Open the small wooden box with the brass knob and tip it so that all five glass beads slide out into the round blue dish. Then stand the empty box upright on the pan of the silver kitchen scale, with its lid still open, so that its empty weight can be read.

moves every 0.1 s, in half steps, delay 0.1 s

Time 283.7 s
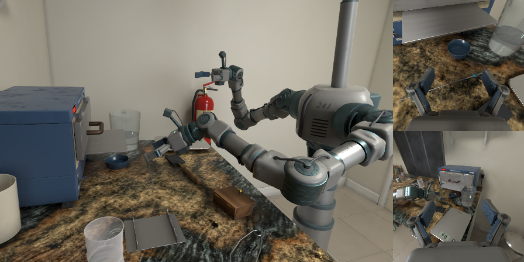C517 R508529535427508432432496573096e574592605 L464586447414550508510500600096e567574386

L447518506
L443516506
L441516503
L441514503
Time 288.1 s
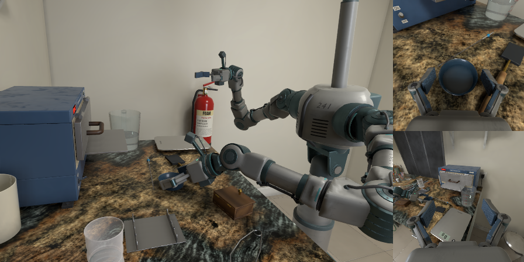C517 R508529535427508432432496573096e574592605 L486595421422550537542500591096e595573356

L504494499
L509482495
L515468492
L526448488500502502500
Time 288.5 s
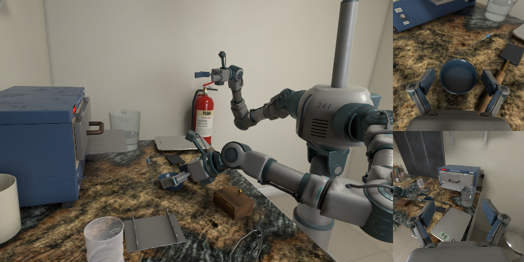C517 R508529535427508432432496573096e574592605 L487593420422550537542500591096e595572356

L539432480
L557424468500504500500
L570424462502506500500
L581432456502508500500
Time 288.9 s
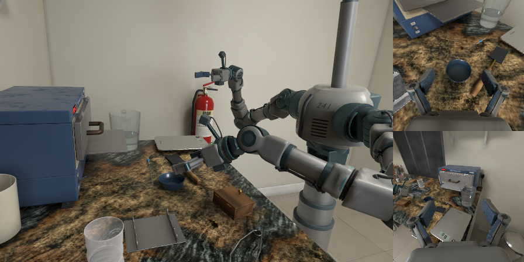C517 R508529535427508432432496573096e574592605 L496579415422550538544501590096e602566350

L591442449502510502500
L595454447502510502500
L599464446502510500500
L599476446500510500500
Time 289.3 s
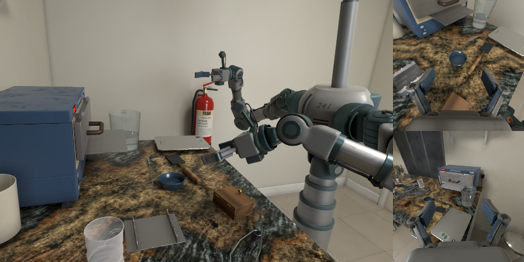C517 R508529535427508432432496573096e574592605 L516567405424548543550500587096e623558342

L599488448500510500500
L592508453502510500500
L577526461502508502500
L544536478
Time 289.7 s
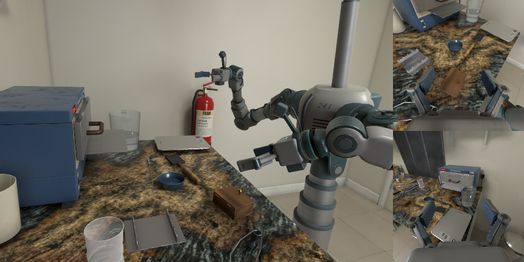C517 R508529535427508432432496573096e574592605 L536567394426547549555500583096e649551341

L515538494
L500524502500502498500
hold
hold
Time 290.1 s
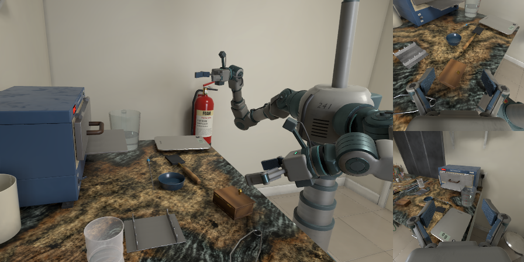C517 R508529535427508432432496573096e574592605 L539574392427547550557500582096e656549342

hold
hold
hold
L500498502
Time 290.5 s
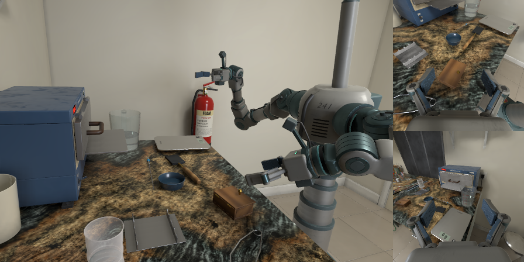C517 R508529535427508432432496573096e574592605 L539574392427547550557500582096e656549342

hold
L502498502
hold
hold
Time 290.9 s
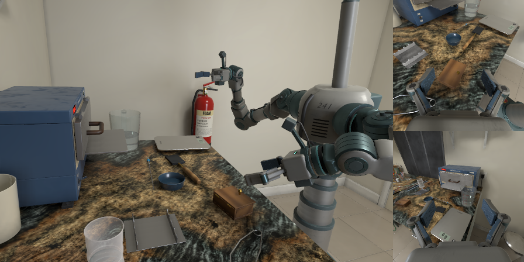C517 R508529535427508432432496573096e574592605 L539574393427547550557500582096e656550342

L502508502500500500469
L499522504500500500460
L493534507500498500460
L488538510500498500460
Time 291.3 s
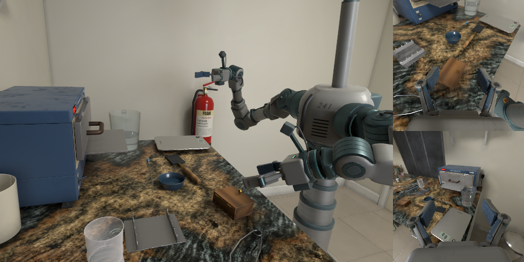C517 R508529535427508432432496573096e574592605 L539577393427547550556500583073e655550342

L484538514500498500465
L482532515
L486524514
L491512509
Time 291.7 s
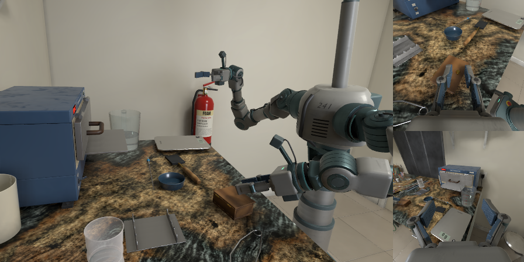C517 R508529535427508432432496573096e574592605 L535586396427547549556500583028e650553341

L495504503
hold
hold
hold
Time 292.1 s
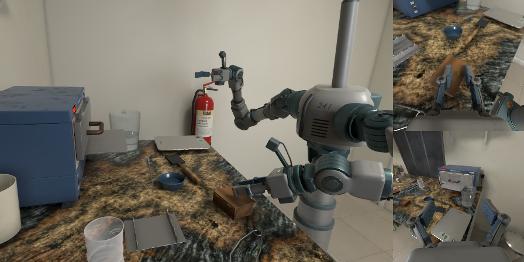C517 R508529535427508432432496573096e574592605 L533587397427547549555500583028e648555341

hold
L502496502500500500481
hold
hold
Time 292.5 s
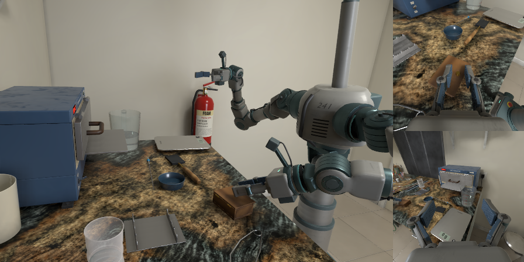C517 R508529535427508432432496573096e574592605 L533587397427547549555500583025e648555341

hold
hold
L502494498503500496500
L500492498506500489500
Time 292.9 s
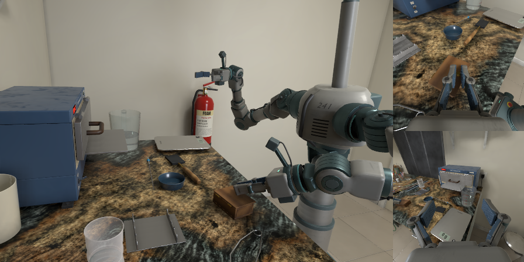C517 R508529535427508432432496573096e574592605 L533587397427547549555499583010e648555341

L496486497511500481500
L494482497516500474500
L491480495521500467500e462502498
L489478492522500463500
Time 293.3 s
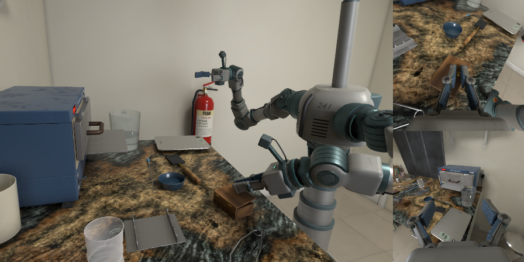C517 R508529535427508432432496573096e574592605 L532584396435554554554482582010e644556341

L489480492522500461500
L489482494524500461500
L485482492524500461500
L483484491522500463500
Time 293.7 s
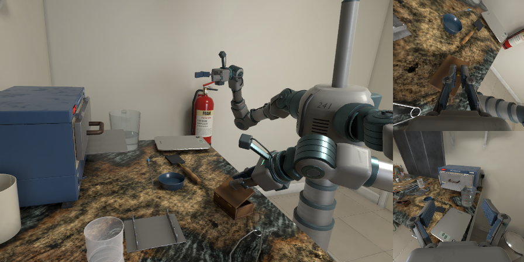C517 R508529535427508432432496573096e574592605 L529581394453560565544452576010e634557341

L483486491522498463500
L483488489524498461500
L483490489524500461500
L481492489522500461500
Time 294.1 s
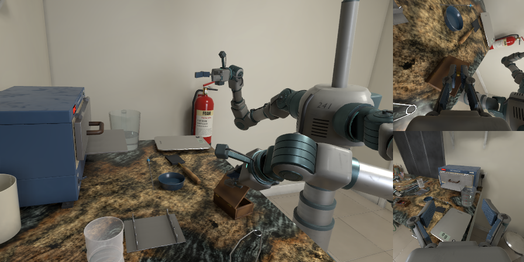C517 R508529535427508432432496573096e574592605 L525578392470558576526429565010e622558343

L481494489522500461500
L481496489524500461500
L481498489524498461500
L481500491522498463500
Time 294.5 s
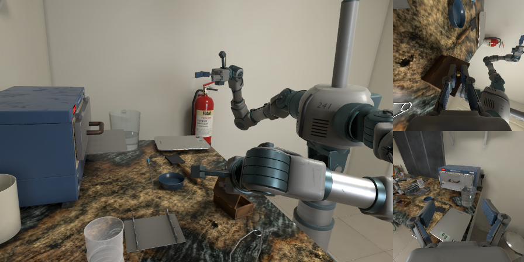C517 R508529535427508432432496573096e574592605 L521577389487550586502414551010e609560347

L483502491522500463500
L483504491522500463500
L485504492519500466500
L489504494516500474500
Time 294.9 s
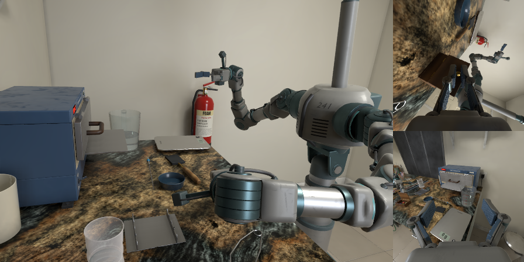C517 R508529535427508432432496573096e574592605 L517578387498538592479409537010e596562353

L494504497511500481500
L498502498508500487500
hold
hold
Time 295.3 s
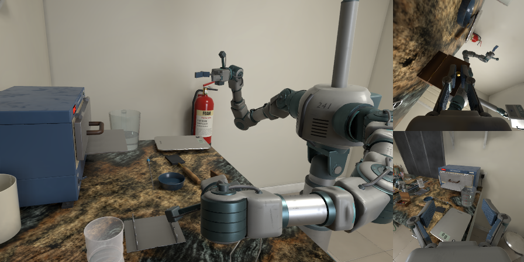C517 R508529535427508432432496573096e574592605 L514580385504528596465411528010e589563358

hold
hold
L502498502500500500512
hold
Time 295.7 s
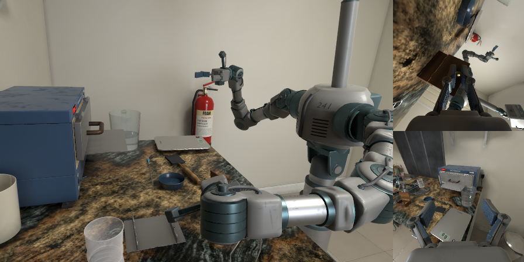C517 R508529535427508432432496573096e574592605 L514580385504528596465411528010e589564358

hold
L504496501
L502496498
L494494487498498502500
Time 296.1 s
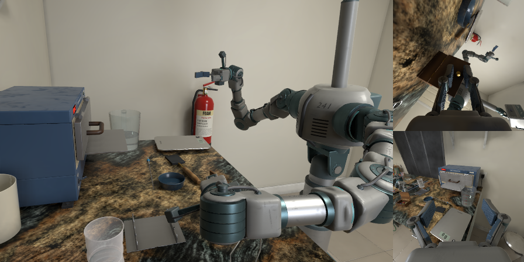C517 R508529535427508432432496573096e574592605 L514580385504528596465411528022e589564358

L487488476494498501500
L485470465483494504500
L488452462472490510500
L500446472462486512500
